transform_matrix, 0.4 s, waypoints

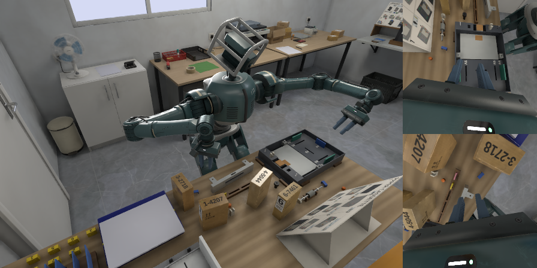R 295 -313 988, 0 0 -100, -76 -65 0, 26. L 437 372 1005, -13 -67 -73, -98 19 0, 34. Base. Camera 880 -655 1673, -70 38 -61, 49 87 -2
right matrix: 0.651 -0.759 -0.004 0.295 -0.759 -0.651 0.000 -0.313 -0.003 0.003 -1.000 0.988; gripper: 0.026
left matrix: -0.145 -0.981 -0.129 0.437 -0.718 0.194 -0.668 0.372 0.681 -0.004 -0.732 1.005; gripper: 0.034
base: 0.000 0.000 0.000

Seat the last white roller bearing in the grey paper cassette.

right matrix: 0.651 -0.759 -0.003 0.295 -0.759 -0.651 0.000 -0.313 -0.002 0.002 -1.000 0.988
left matrix: -0.146 -0.981 -0.129 0.437 -0.718 0.194 -0.668 0.372 0.680 -0.005 -0.733 1.005
base: -0.008 0.005 -0.086
